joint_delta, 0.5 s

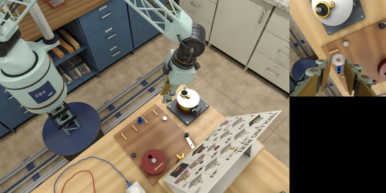R joints -34 47 86 -5 62 -18, 699 425 199, -17 -21 -96, 83 -56 -2, 32. Torso joints 234. Camera 1101 29 1056, -45 31 -83, 65 75 -7

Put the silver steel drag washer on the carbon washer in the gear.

R448561345519619595499
